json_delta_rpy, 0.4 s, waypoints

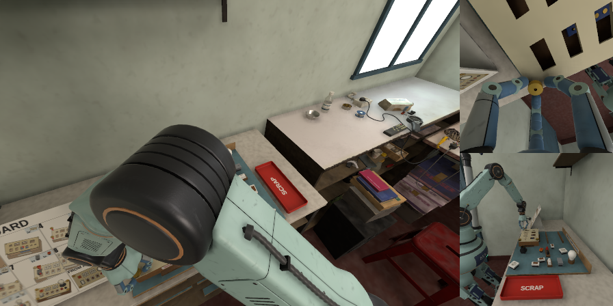R 284 399 79, 0 0 -100, -82 -58 0, 31, tips 0 -24 146, 20 12 146, -20 11 146. Base. Camera 50 180 732, 67 -26 -70, -36 -93 0

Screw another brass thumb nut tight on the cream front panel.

{"arm": {"rotation": {"roll": 0.0, "pitch": 0.0, "yaw": -3.0}, "grip": 0.14, "thumb": {"thumb_x": 0.0, "thumb_y": 2.4, "thumb_z": 0.1}, "index": {"index_x": -6.4, "index_y": -4.3, "index_z": 0.1}, "middle": {"middle_x": 6.4, "middle_y": -3.3, "middle_z": 0.1}}, "base": {"forward": 0.0, "left": -0.1, "turn_left": 0.0}}
